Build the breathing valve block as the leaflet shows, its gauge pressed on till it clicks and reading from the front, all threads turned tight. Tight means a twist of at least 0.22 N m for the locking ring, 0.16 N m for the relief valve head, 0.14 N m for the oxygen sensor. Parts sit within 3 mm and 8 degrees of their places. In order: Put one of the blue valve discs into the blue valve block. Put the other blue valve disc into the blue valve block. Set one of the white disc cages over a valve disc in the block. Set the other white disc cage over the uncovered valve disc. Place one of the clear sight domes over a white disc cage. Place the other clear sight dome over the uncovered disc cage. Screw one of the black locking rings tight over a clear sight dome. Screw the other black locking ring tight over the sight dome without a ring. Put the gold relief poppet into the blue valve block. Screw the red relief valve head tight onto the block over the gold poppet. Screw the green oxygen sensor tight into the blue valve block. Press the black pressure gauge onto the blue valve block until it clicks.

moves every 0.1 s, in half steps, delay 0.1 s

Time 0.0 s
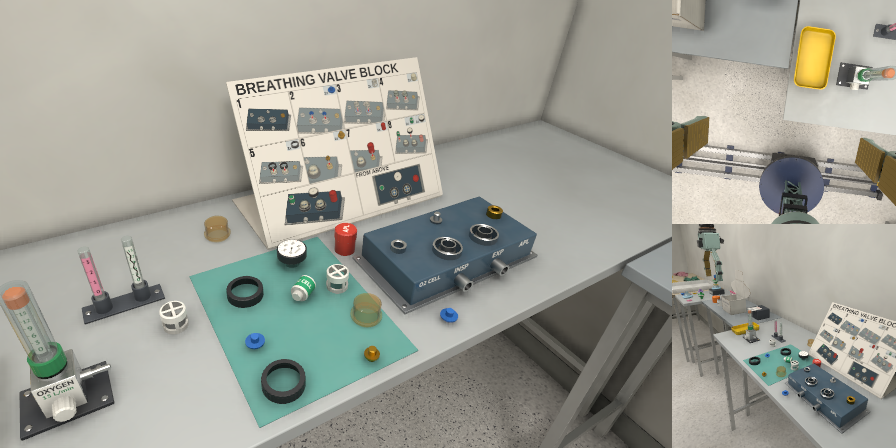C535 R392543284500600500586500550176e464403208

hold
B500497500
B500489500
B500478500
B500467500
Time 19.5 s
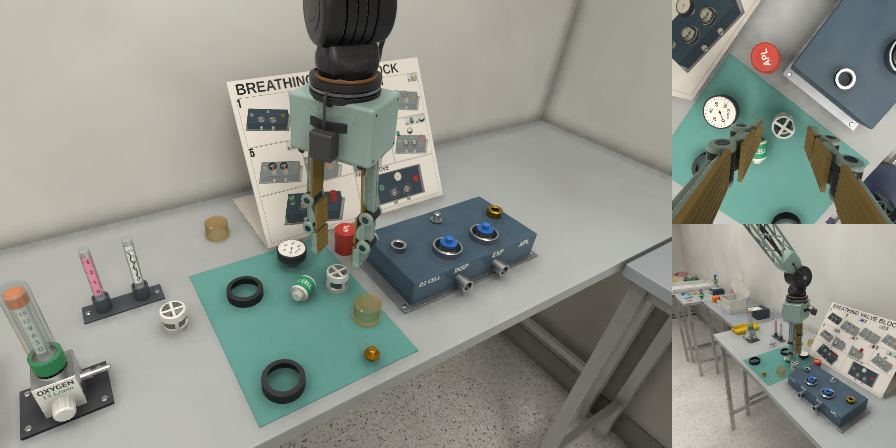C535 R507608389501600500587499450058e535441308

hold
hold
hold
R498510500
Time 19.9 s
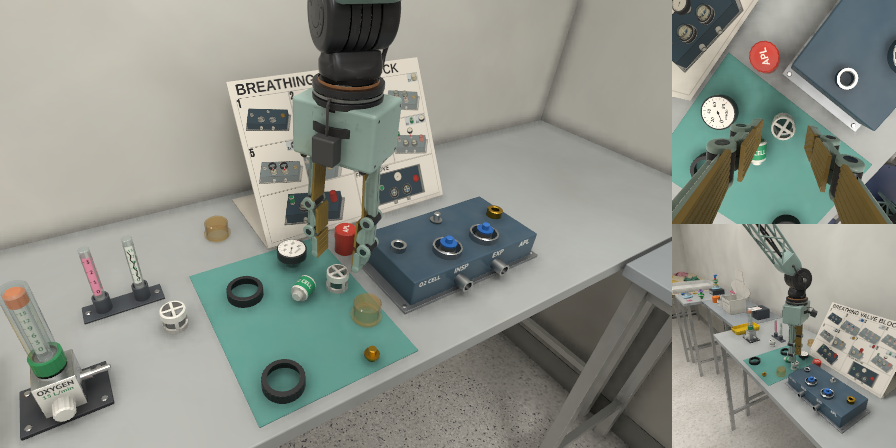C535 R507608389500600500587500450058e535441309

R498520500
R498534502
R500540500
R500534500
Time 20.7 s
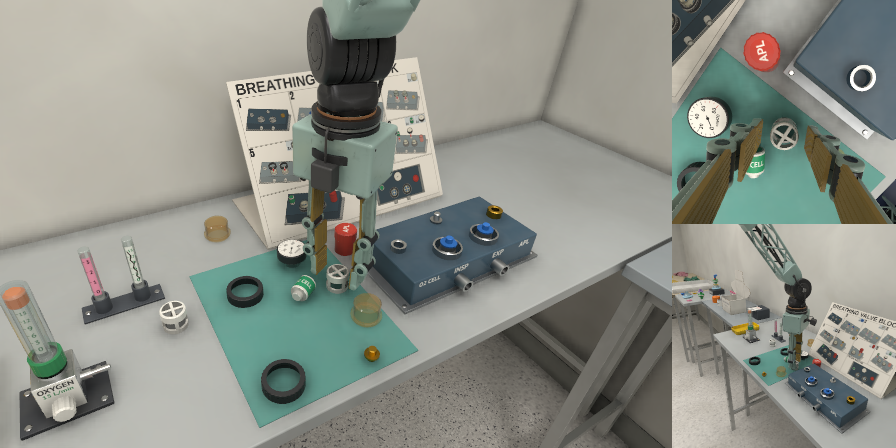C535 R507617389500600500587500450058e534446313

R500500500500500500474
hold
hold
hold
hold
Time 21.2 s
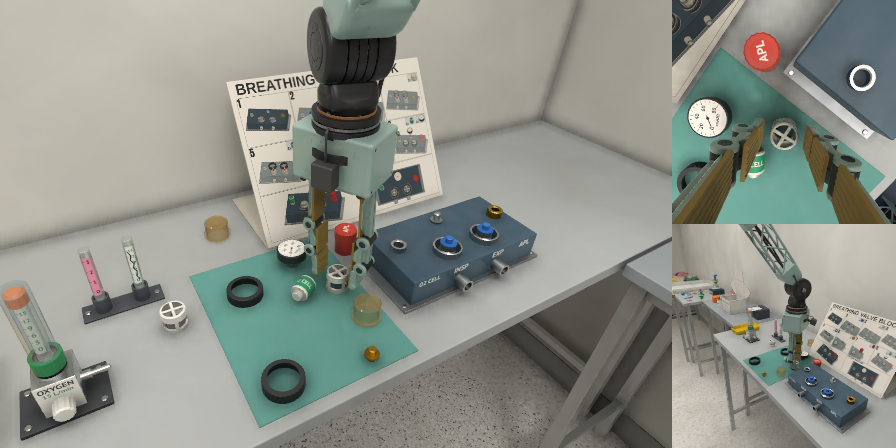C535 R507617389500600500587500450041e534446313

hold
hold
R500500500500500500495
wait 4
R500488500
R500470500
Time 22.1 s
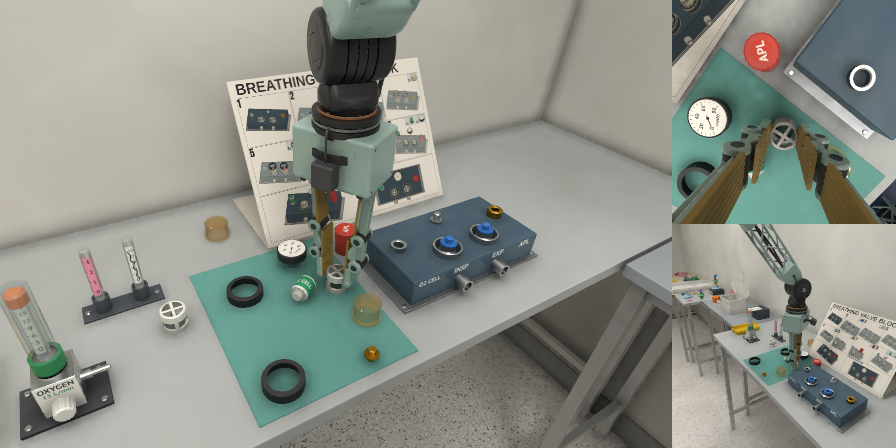C535 R507617389500600500587500450035e534446312

R502442500
R508422503
R531412511
R556420518498502500500
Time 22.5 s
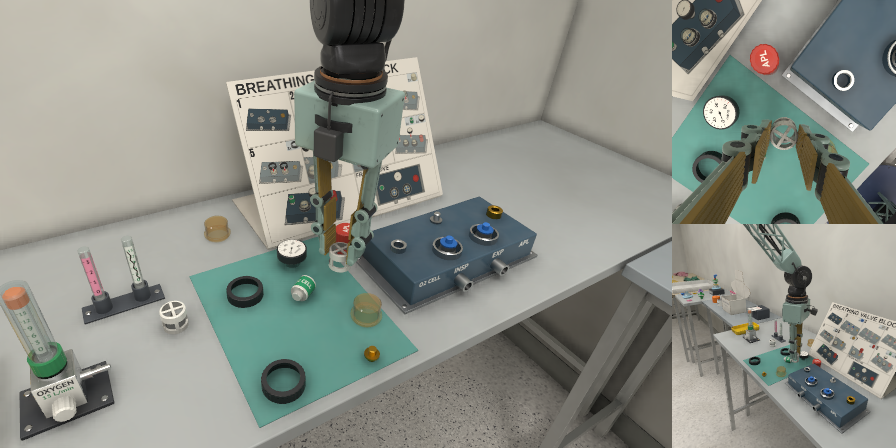C535 R510601390500600501587501450035e538437306

R579446524496504500500
R596468530498504500500
R604486533500504498500
R606492533500506498500
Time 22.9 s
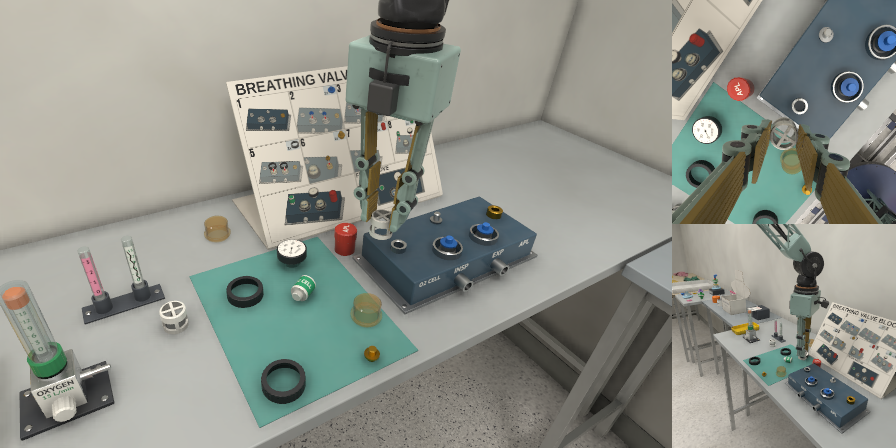C535 R529592396499600500585501448035e551434306

R604496533
R604498533500504496500
R604496531502504496500
R602496532502504498500
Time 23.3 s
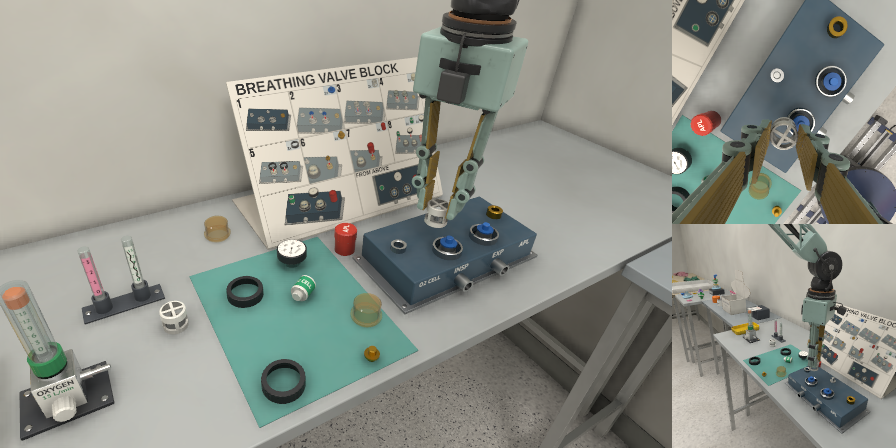C535 R552591403499600499584500445035e563436309

R596500530502504498500
R583506528502504498500
R556514518
R529516509
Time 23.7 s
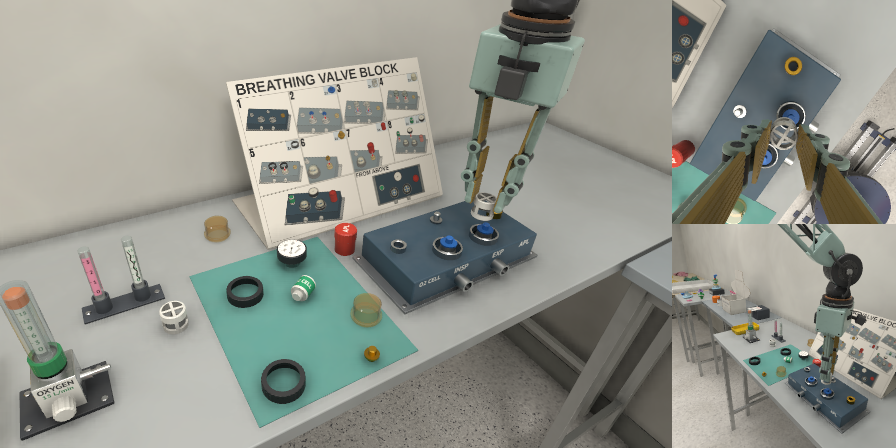C535 R570592408498600499582501443035e573438313

R508512503502500496500
hold
hold
hold
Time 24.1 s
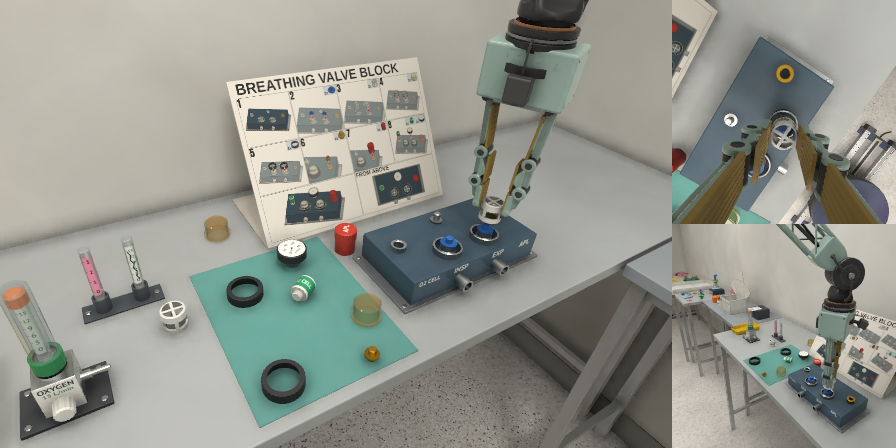C535 R571594408500600500582500443035e573439313

R498510500500502500500
R496520500500504500500
R498528500
R500530500
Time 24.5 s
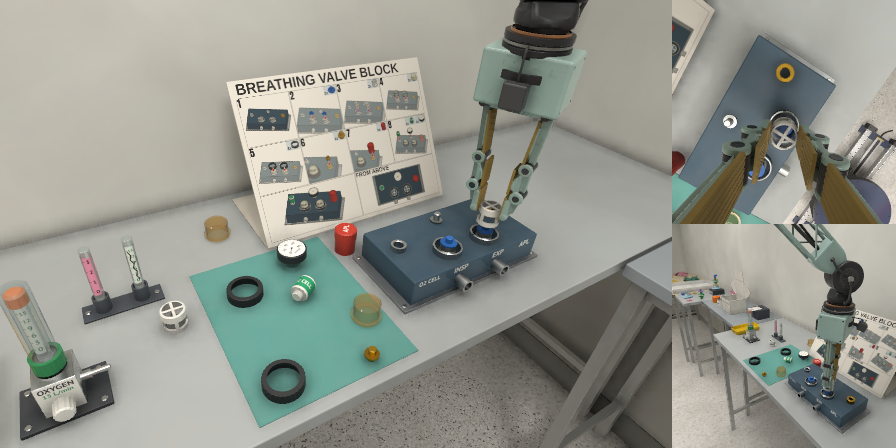C535 R571598408500600500581500441035e572441315

R500528500
R500526500
R500520498
R500516500500500500512
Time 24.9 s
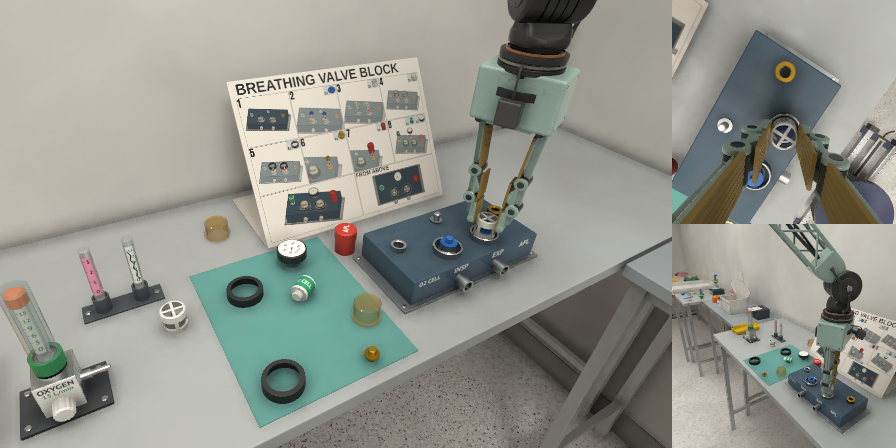C535 R571603408500600500581500441035e572443317

hold
hold
hold
hold
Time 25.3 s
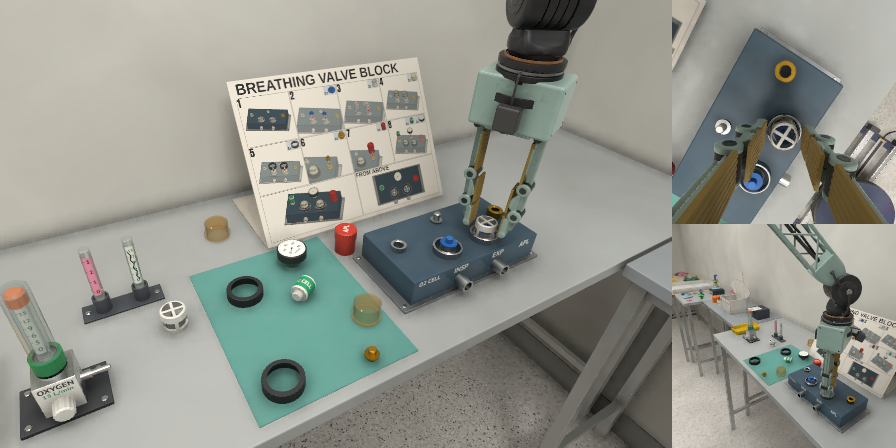C535 R571604408500600500581500441047e572444318

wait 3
R500488500
R496474498500500500511
R479458492
R458454484500498500500
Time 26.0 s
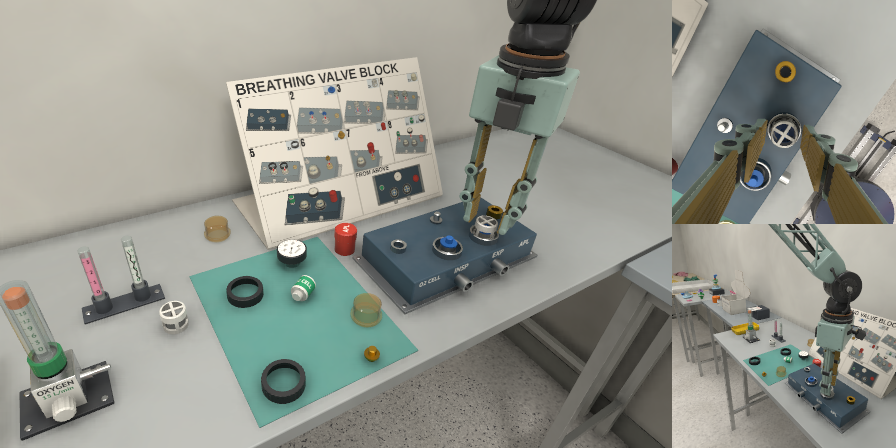C535 R570600408500600500581500441047e572441315

R431466475500494500500
R410486469500490500500
R400504466498490500500
R400508464498490500500
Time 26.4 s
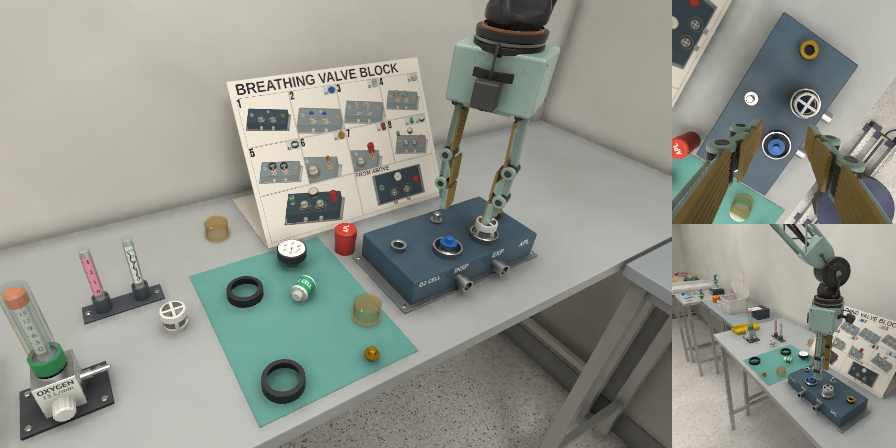C535 R553595402500600501584500446058e561436310

R400508466498488502500
R400510464498488502500
R402508464498488502500
R400508464500488502500
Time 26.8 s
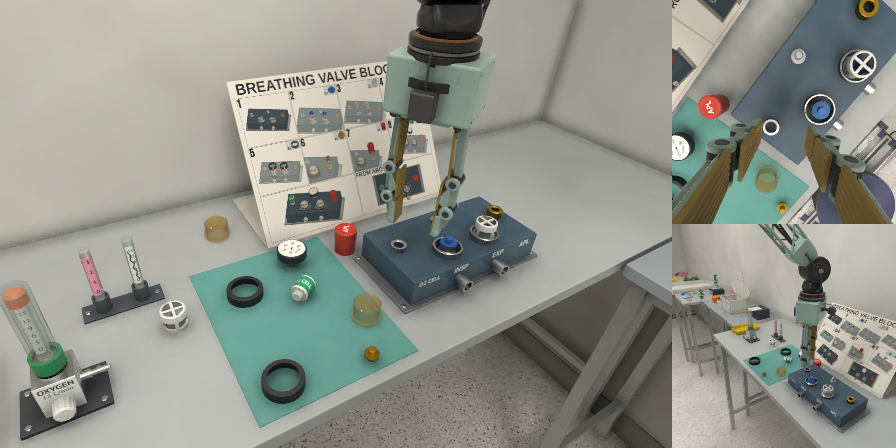C535 R532596395501600500588499453058e549435306

R402510466500490502500
R402510466498490502500
R402510466498488502500
R402508464498488502500
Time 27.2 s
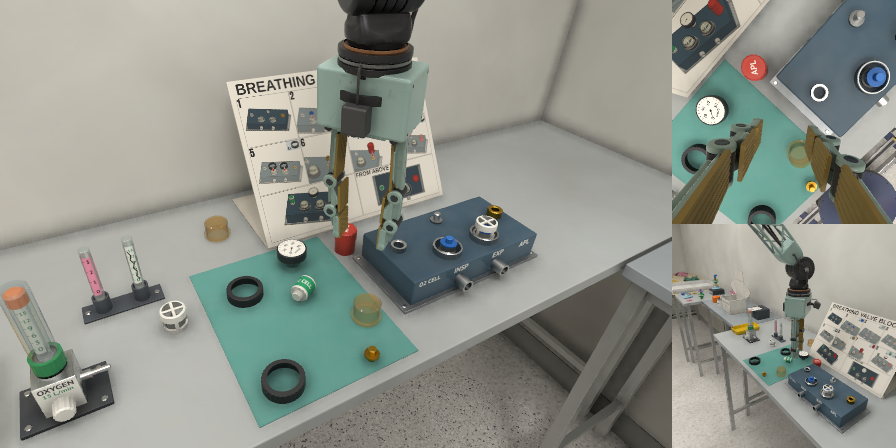C535 R510598387501600500592499460058e536436303

R402508464498488504500
R400508466498488504500
R402508466500490502500
R400508464500490502500
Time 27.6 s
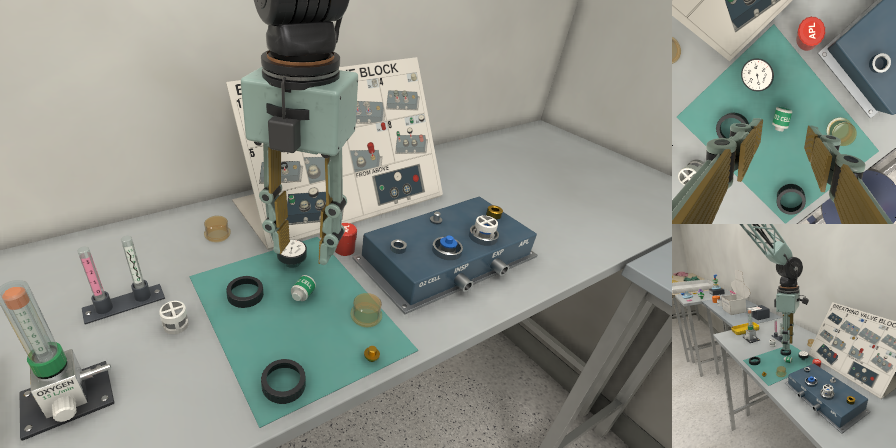C535 R488600380501600500595499469058e524437300

R400510464498488502500
R402510466498488504500
R402510466500490504500
R404510466500490502500
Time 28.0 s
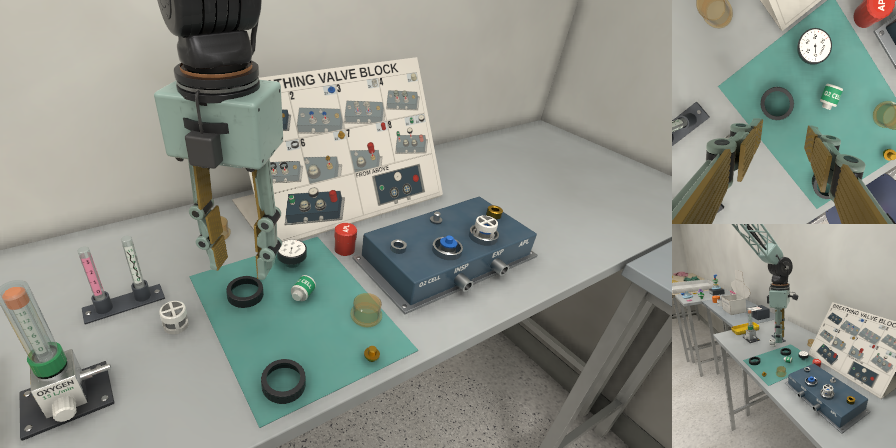C535 R466602372501600500597499477058e511441296

R410518469500490502500
R425524474
R452526483498498504500
R479524494
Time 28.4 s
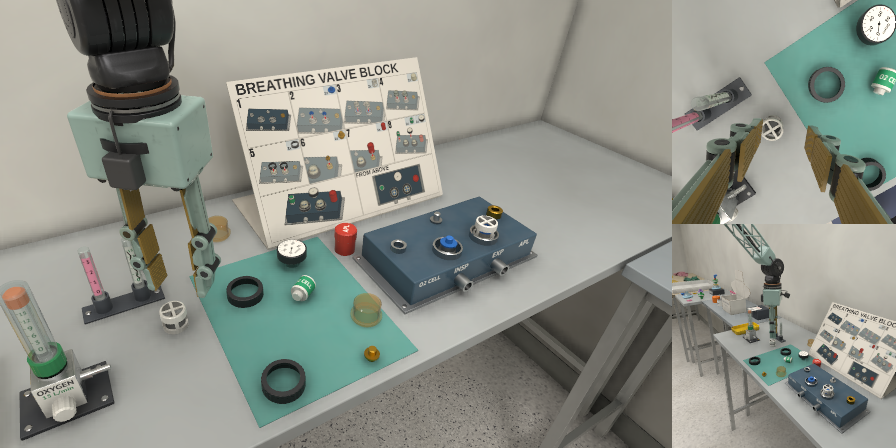C535 R448606366502600500598498482058e500446294

R498514498
hold
R500500500
hold
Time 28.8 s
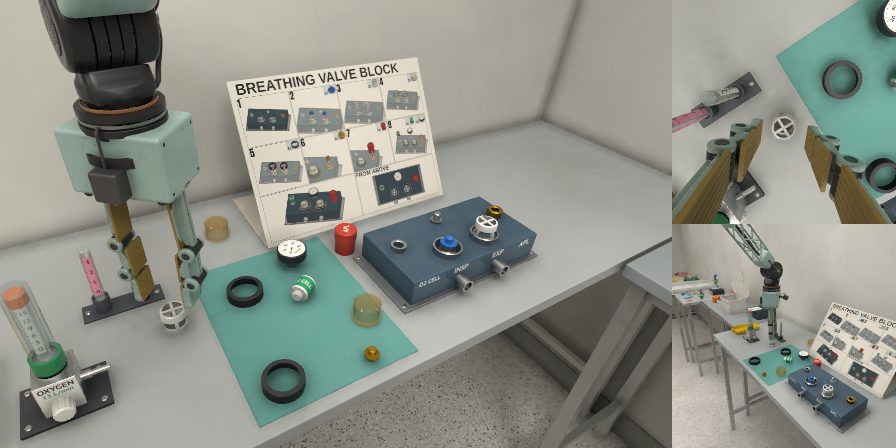C535 R447609366500600500598500482058e500446295

hold
hold
R500508502
R500520502
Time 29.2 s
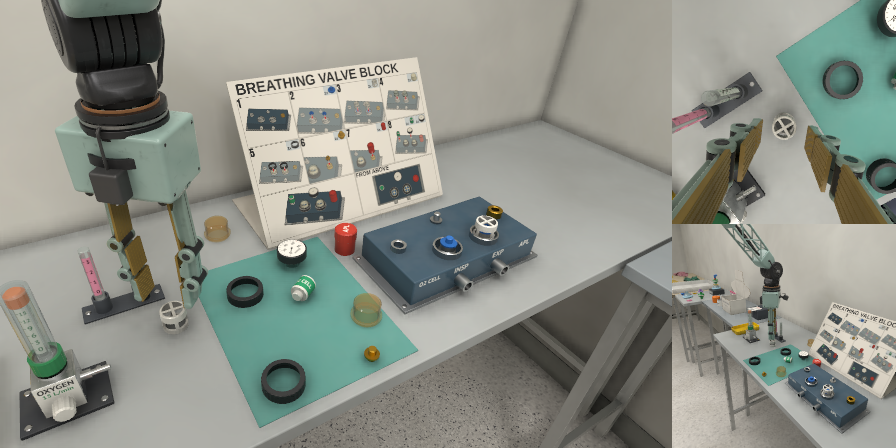C535 R447609366500600500598500482058e500447295

R500534500
R502540500
R500532500
R500520500
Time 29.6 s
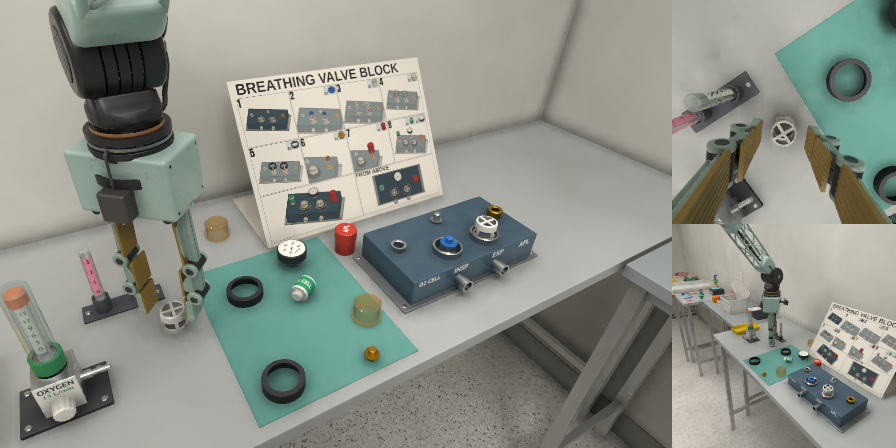C535 R447617366500600500598500482058e498451298

hold
R500502500
hold
R500500500500498500474
hold
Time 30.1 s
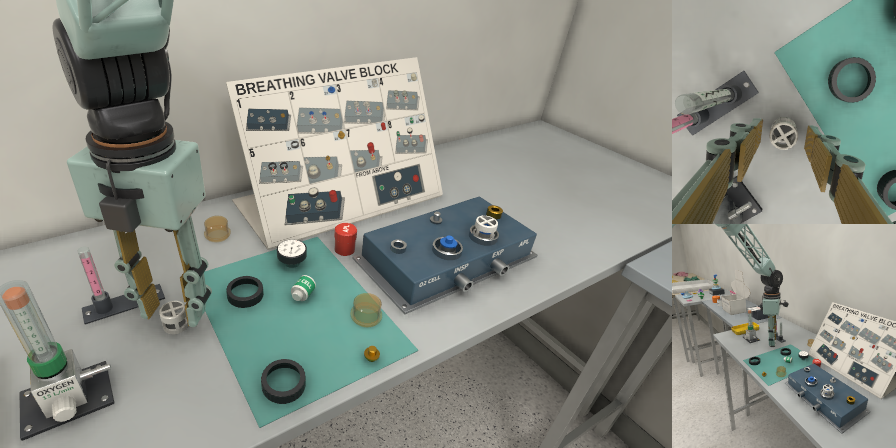C535 R447618366500600500598500483058e498451298

hold
hold
hold
hold
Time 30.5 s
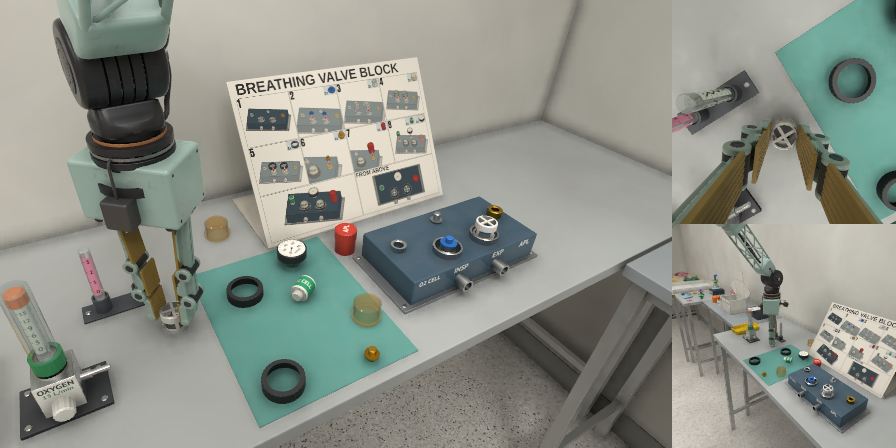C535 R447618366500600500599500483035e498451298

hold
R500500500500502500495
hold
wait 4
R500488500
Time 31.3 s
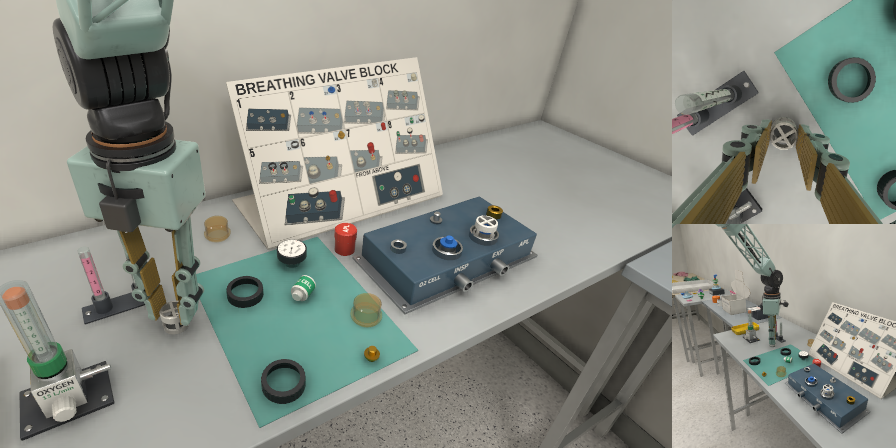C535 R447618366500600500598500482035e498451298

R504474502
R523456506
R548448515
R575454522
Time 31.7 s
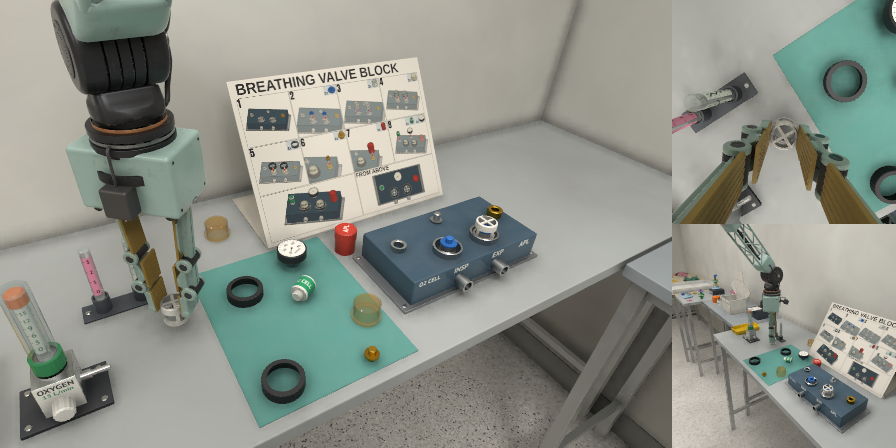C535 R450611367500600500598500483035e503445296

R593468529
R600478532
R602480532500498498500
R600482534
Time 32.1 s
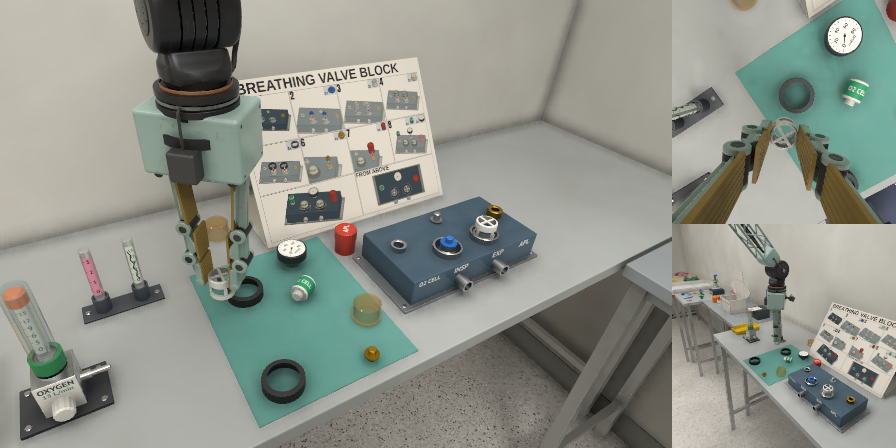C535 R470604373498600500598501483035e517439298

R602484532
R602484532
R602482532
R602482530
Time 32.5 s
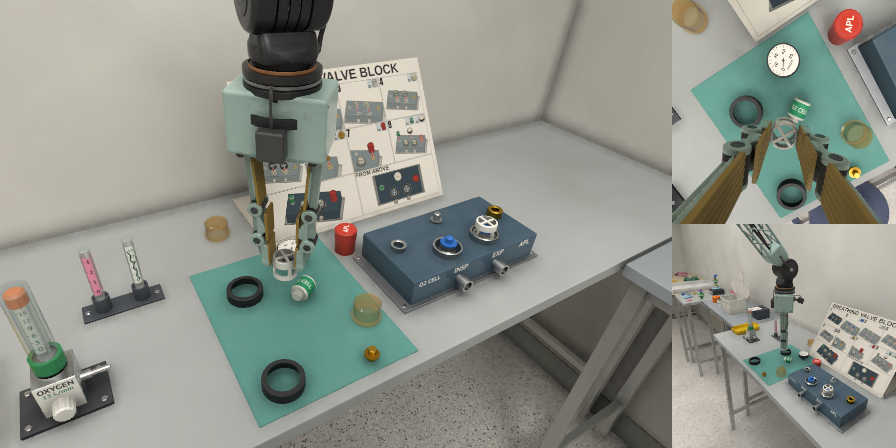C535 R493600380498600500599502483035e531435300

R602484532
R602484532500500496500
R600482532
R600482532
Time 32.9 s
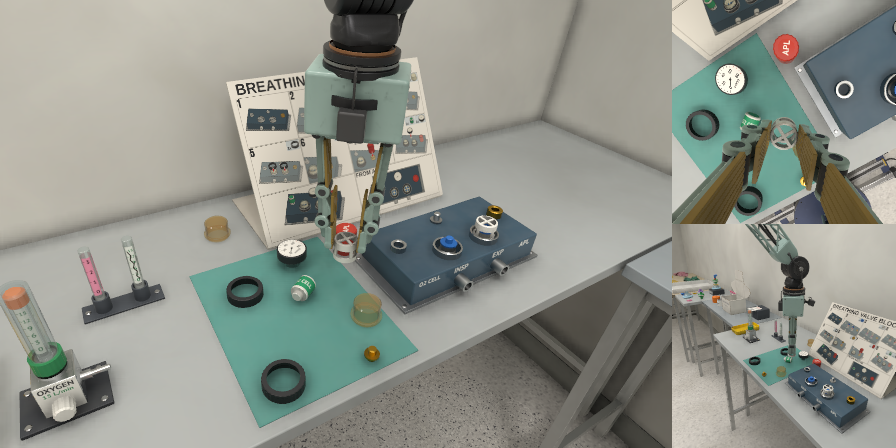C535 R515597386499600500599501484035e544433303

R602482532
R602484532
R600486532
R592490531
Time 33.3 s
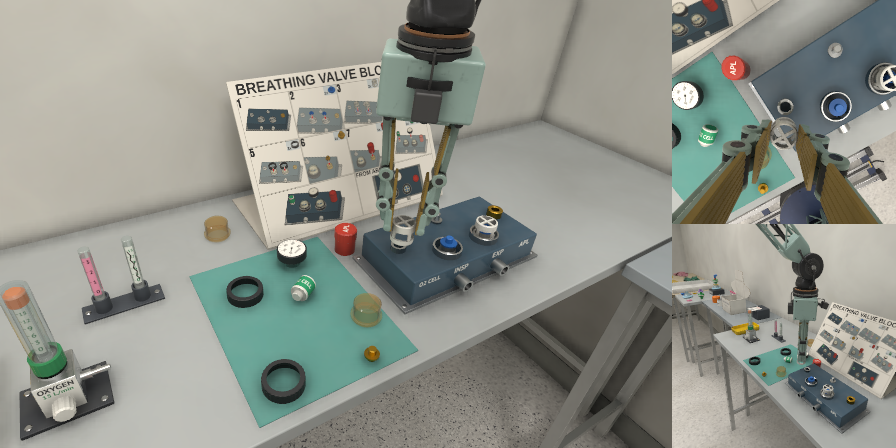C535 R537593393499600500599501484035e556432305

R581496526
R554508517
R527516509
R506512503
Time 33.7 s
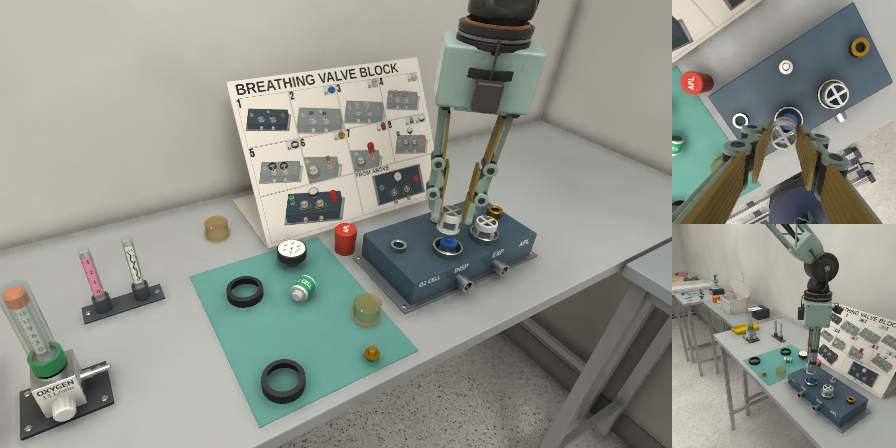C535 R552593397499600499599501483035e563434307

hold
hold
R500500500
R500502500500498500500
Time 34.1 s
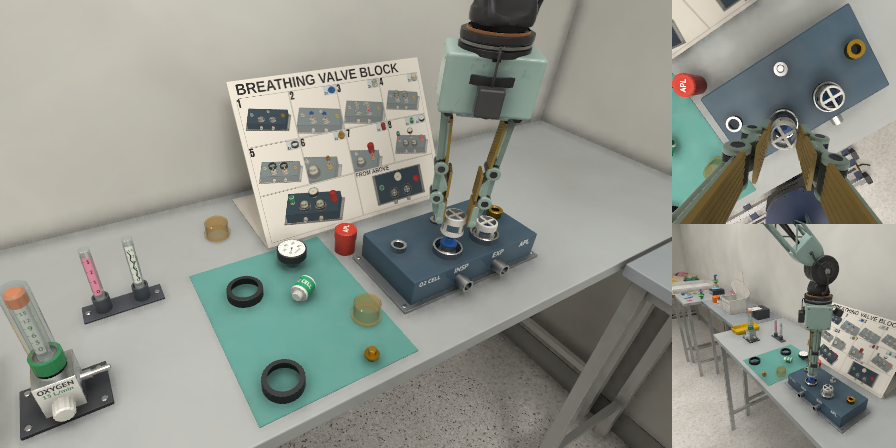C535 R553594398500600500599500484035e563434307

R500510500
R498518500500496500500
R498526500
R498530500
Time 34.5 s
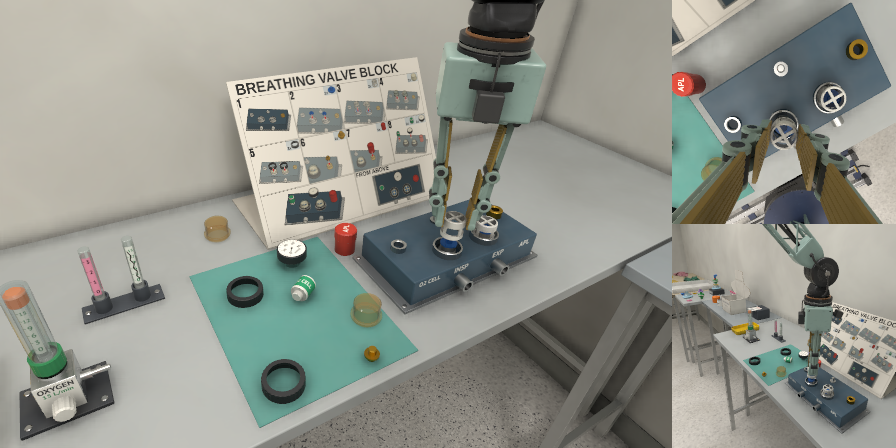C535 R553596398500600500599500486035e562435309

R500530500
R500526500
R500518500
R500514500500500500512
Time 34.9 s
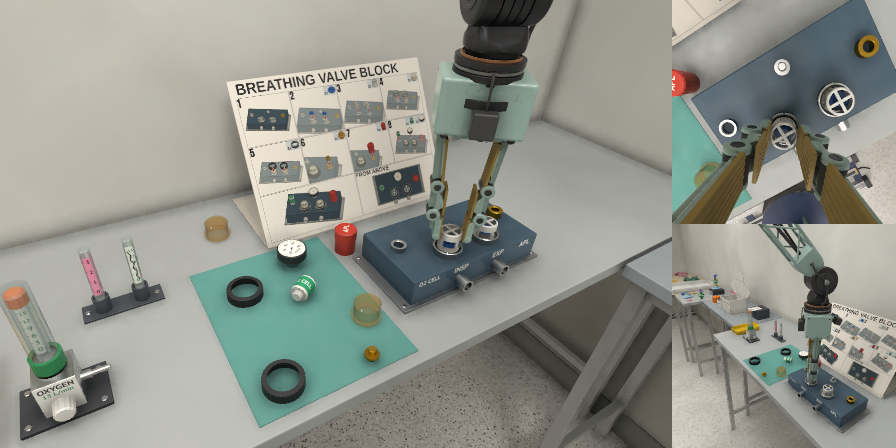C535 R552603398500600500599500486035e562438312

R500508500
hold
hold
hold
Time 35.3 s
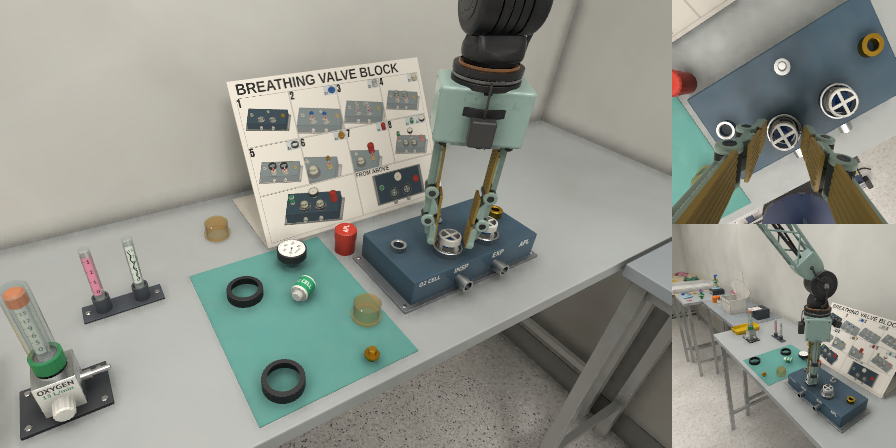C535 R552604398500600500599500486047e562439312

hold
R500486500
R496474496500500500519
R474472479
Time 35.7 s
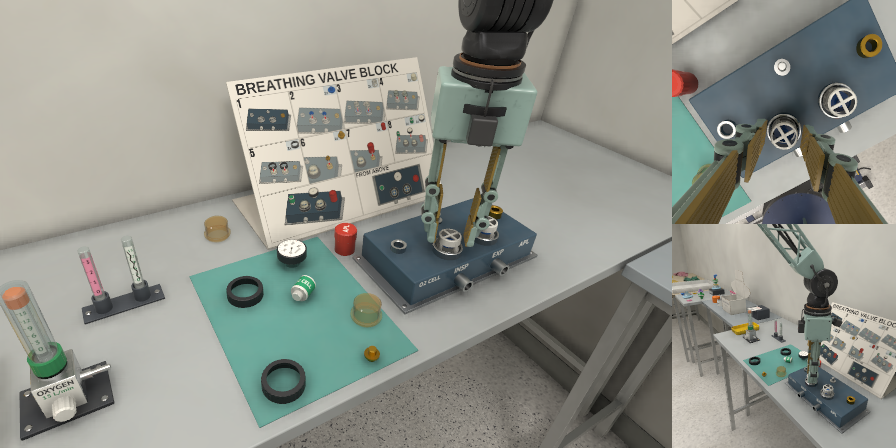C535 R552601397500600500599500486047e562437311

R448482461500502500500
R428496445
R419512434500502500500
R415520432
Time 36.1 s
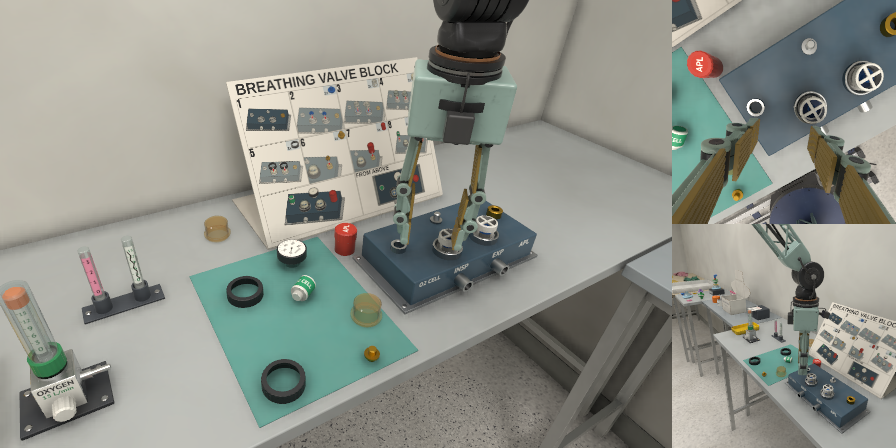C535 R538600387501600501599500484066e554432304

R415520432498502500500
R423526440
R434532448498502502500
R458532468
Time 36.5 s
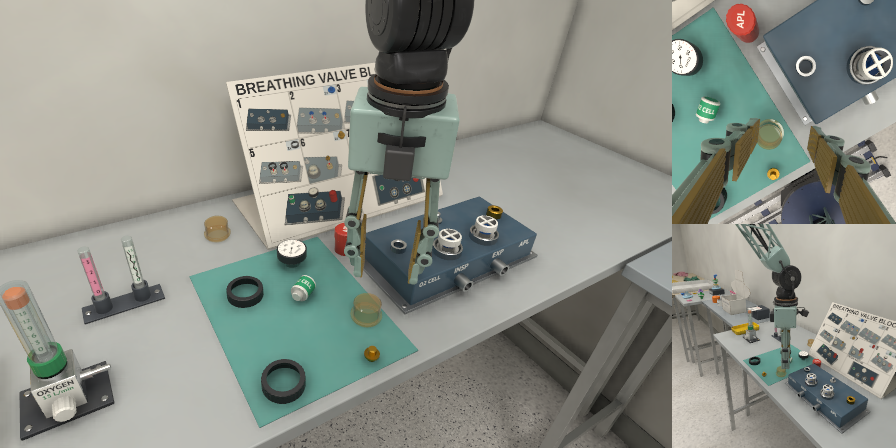C535 R521606374501600501599499483066e542431300

R480528484
R496516496
hold
R502500500498500502500
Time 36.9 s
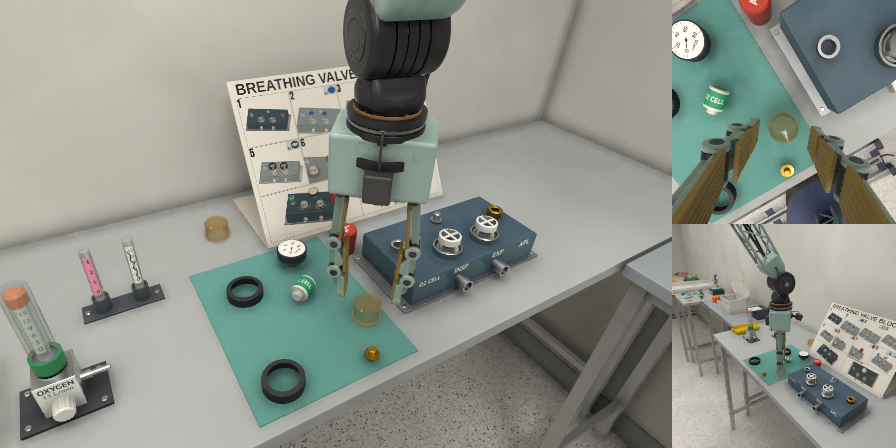C535 R518610371501600501599499483066e540433301

hold
R500502502
R500508502
R500518500
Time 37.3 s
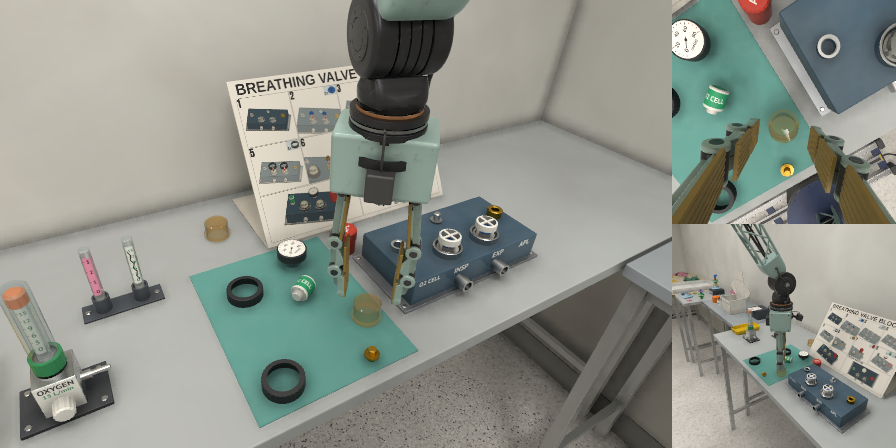C535 R518611372500600500599500483066e541433302

R500532500
R500538500
R500534500
R500520500
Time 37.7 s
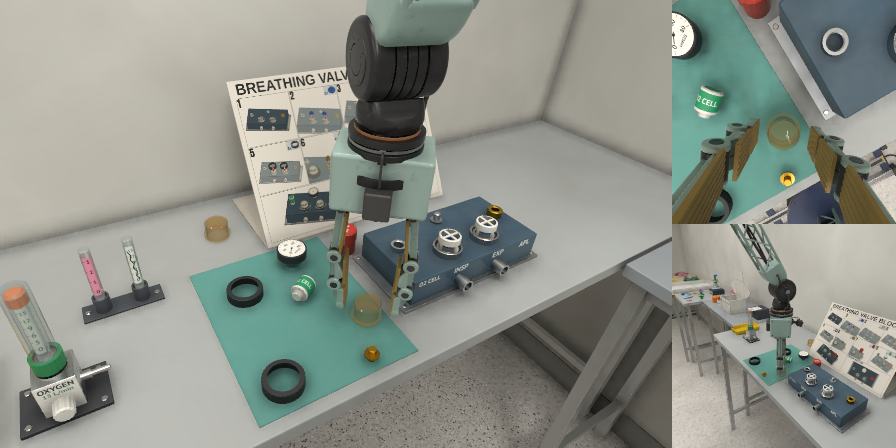C535 R518618372500600500599500483066e539437306

R500508500
hold
hold
R500500498500500500472
hold
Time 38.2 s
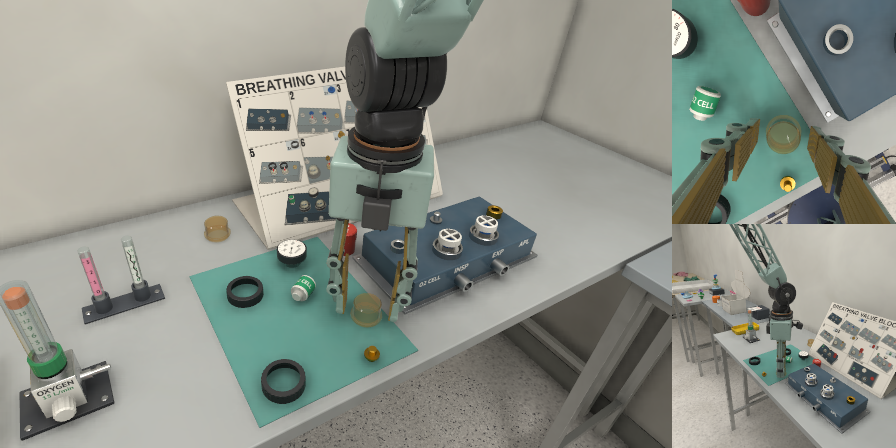C535 R518619372500600500599500483066e539438307

R500500500
hold
hold
hold
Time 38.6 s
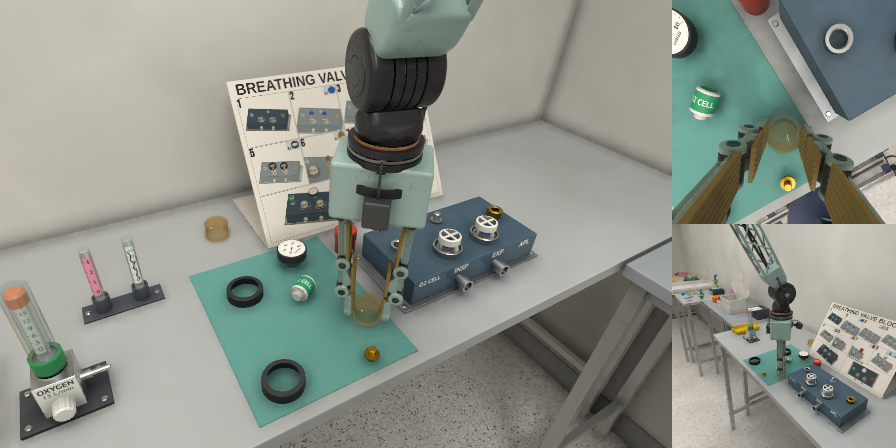C535 R518619372500600500599500483041e539438307

hold
R500500500500500500495
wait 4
R500486500
R500470500
R502442502
R509422507
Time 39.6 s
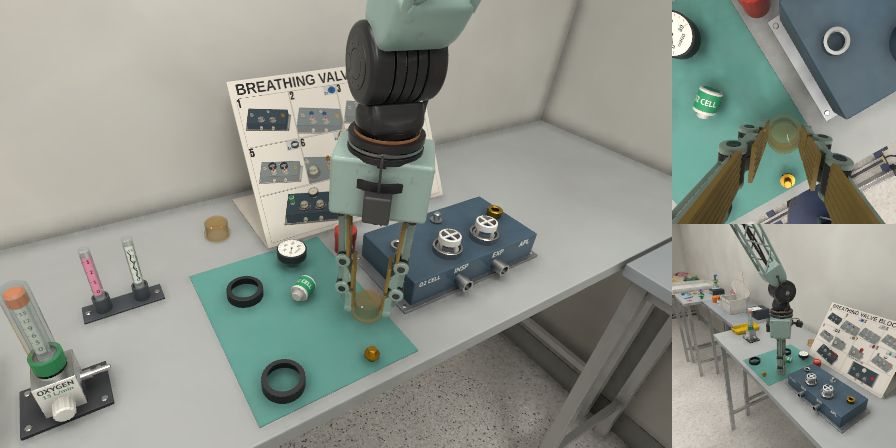C535 R518614372500600500599500483041e541434303

R526412517
R543418532
R563438546
R578458556
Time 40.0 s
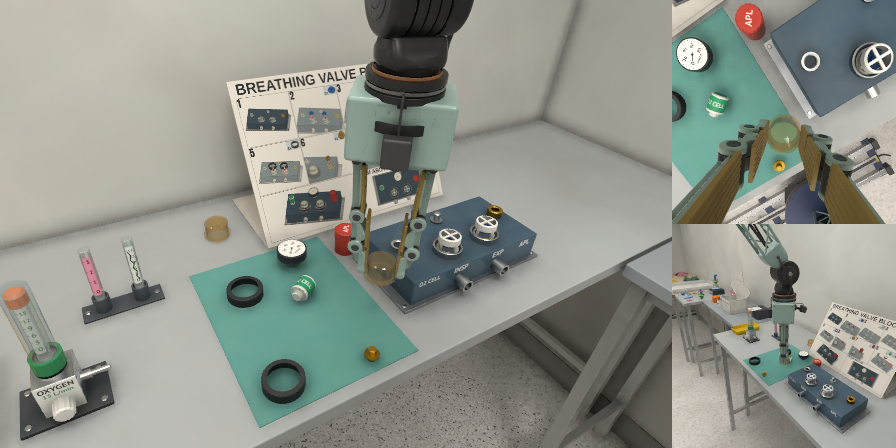C535 R525596376500600500599500483041e549427297

R587476563
R589484563
R589488563
R589488565
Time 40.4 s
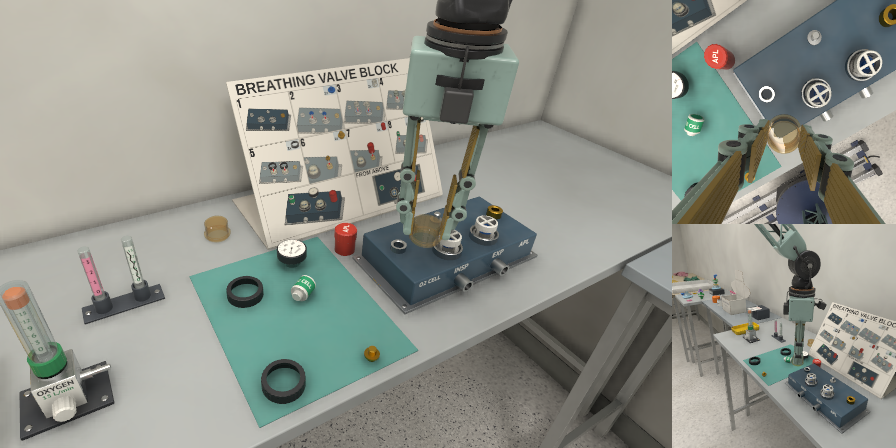C535 R544591389499600499599501483041e560430303

R589488565
R587492563
R580506558
R569520549
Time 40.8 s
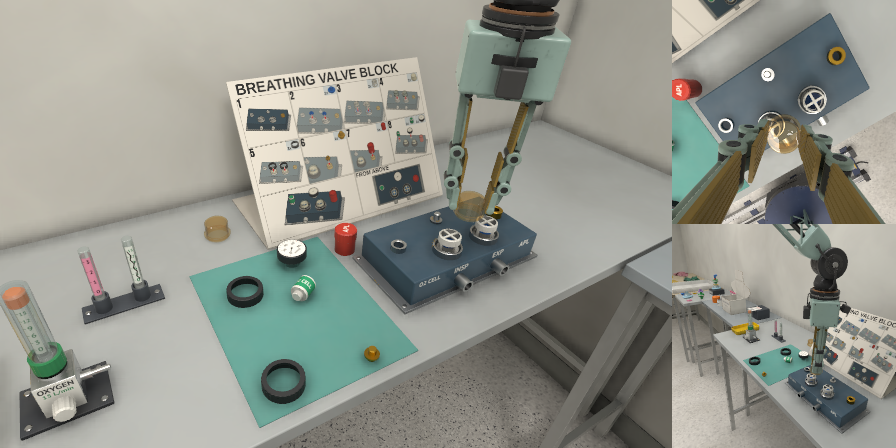C535 R563588403499600499599501483041e570435310

R541528530
R517528512
R502518502
hold
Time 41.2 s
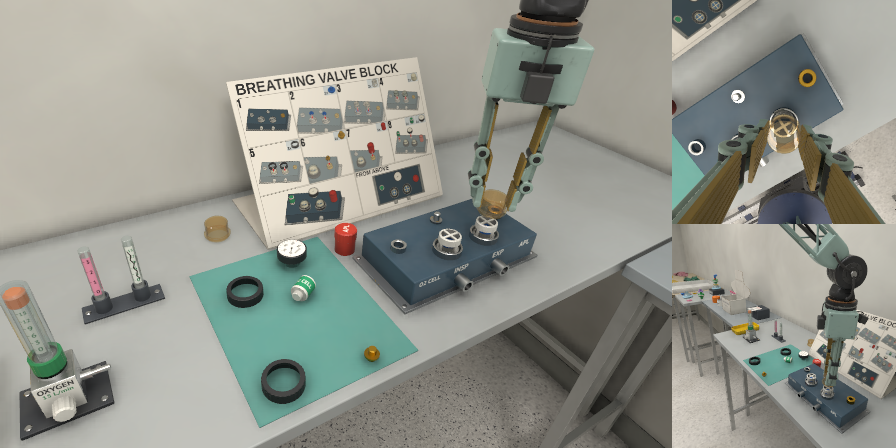C535 R571594408499600499599500483041e573439314

hold
hold
R498510498
R498520498
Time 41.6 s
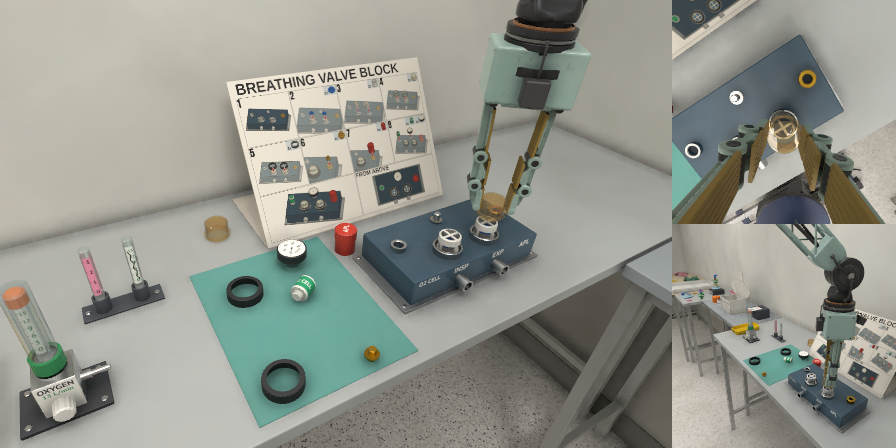C535 R571594408500600500599500483041e573439314

R498528500
R500528500
R500528500
R500526500
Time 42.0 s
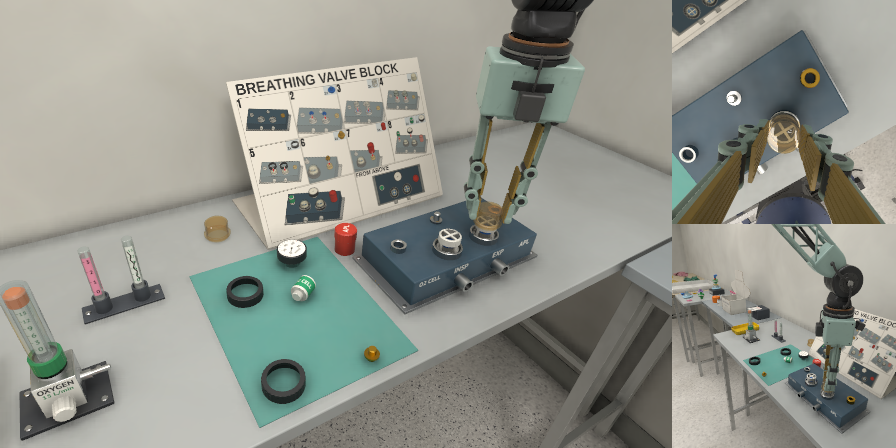C535 R571600408500600500599500483041e572442316

R500520500
R500514500500500500512
R500508500
hold
